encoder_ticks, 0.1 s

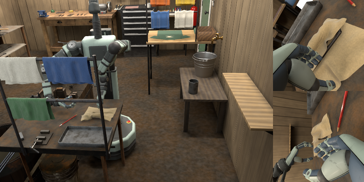R joints 54 56 56 75 -59 -54 38, 395 -198 812, -21 87 45, 65 47 -60, 39, tips 13 14 104, 18 65 105, 3 66 105, -11 66 102. L joints 110 -6 39 119 43 40 14, 411 22 769, 0 1 -100, -98 22 0, 48, tips 12 -9 105, 18 -70 105, 3 -70 105, -10 -71 102. Torso joints 692. Base. Camera 1969 364 1724, -88 -3 -47, -1 100 -4
2658,2686,2680,2901,1374,1429,2485,39,13,14,104,18,65,105,3,66,105,-11,66,102,3300,1980,2486,3404,2532,2507,2203,48,12,-9,105,18,-70,105,3,-70,105,-10,-71,102,692,0,0,2048

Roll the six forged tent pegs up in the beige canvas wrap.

2658,2686,2680,2901,1374,1429,2484,40,13,14,104,18,65,105,3,66,105,-11,66,102,3295,1977,2483,3406,2534,2516,2207,49,12,-9,105,18,-69,105,3,-70,105,-10,-71,102,692,0,0,2048
